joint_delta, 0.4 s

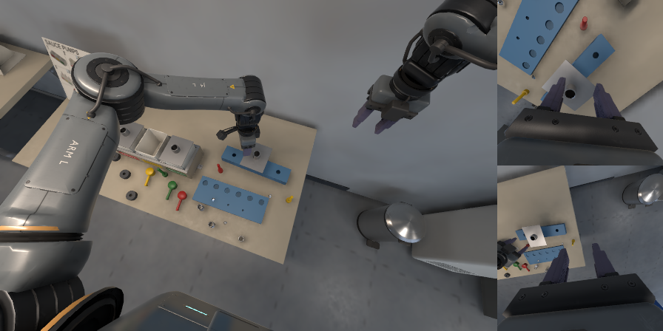R joints 125 20 -125 81 -74 35 -34, 570 -180 459, 0 0 -100, -2 -100 0, 46. L joints 92 19 -116 79 -68 7 90, 534 142 199, -3 4 -100, 87 49 0, 54. Torso joints 510. Base. Head 19 69. Camera 213 18 867, 34 12 -93, 32 -95 0

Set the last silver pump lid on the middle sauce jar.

L466454516455529483513500 B500500500 E500499
